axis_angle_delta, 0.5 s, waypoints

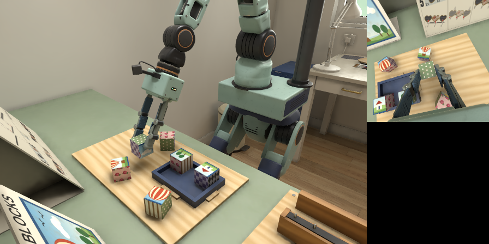R 519 -31 97, 49 -3 -87, -5 -100 0, 44. Base. Camera 860 475 453, -62 -64 -46, -71 71 -2

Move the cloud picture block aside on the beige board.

position: -2.7 -5.6 3.1; rotation: -0.12 0.08 0.99 17.3; gripper: 3.2
base: 0.0 0.0 0.0
